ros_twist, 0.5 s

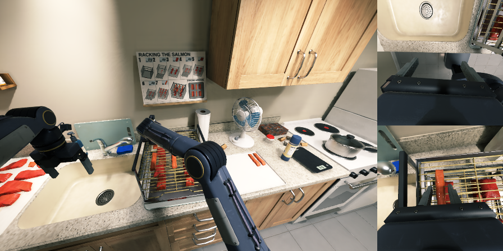R 671 104 409, 60 0 -80, 1 -100 1, 38. L 418 371 493, 0 0 -100, 0 -100 0, 110. Base. Head -8 32. Camera 62 -11 887, 84 -12 -53, -14 -99 0

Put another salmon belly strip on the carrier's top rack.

right_twist: {linear: {x: -0.007, y: -0.004, z: 0.044}, angular: {x: 0.00, y: 0.00, z: 0.00}}
right_gripper: {position: 0.041}
left_twist: {linear: {x: 0.000, y: 0.000, z: 0.000}, angular: {x: 0.00, y: 0.00, z: 0.00}}
left_gripper: {position: 0.110}
cmd_vel: {linear: {x: 0.000, y: 0.000}, angular: {z: 0.000}}
head: {pan: 0.00, tilt: 0.00}
